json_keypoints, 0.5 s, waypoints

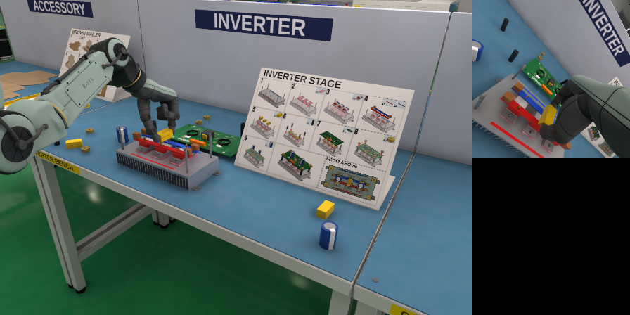R 592 88 113, 0 -20 -98, 100 -1 0, 26, tips 19 24 149, 19 86 150, 8 54 76, -14 52 67. Base. Camera -74 -586 517, 74 48 -46, 54 -84 0
{"arm": {"points": [592.7, 112.2, 231.0, 569.1, 88.2, 113.5, 615.6, 87.9, 113.4], "thumb": [19.5, 24.2, 148.6], "index": [19.5, 85.9, 149.9], "middle": [8.2, 53.6, 75.5], "ring": [-13.5, 51.8, 67.2]}, "base": [0.0, 0.0, 0.000]}

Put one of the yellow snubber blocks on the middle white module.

{"arm": {"points": [592.5, 110.5, 223.5, 576.9, 87.5, 105.7, 608.3, 87.2, 105.8], "thumb": [20.2, 38.1, 146.1], "index": [21.4, 73.3, 147.3], "middle": [8.2, 52.8, 76.1], "ring": [-13.5, 50.9, 67.7]}}
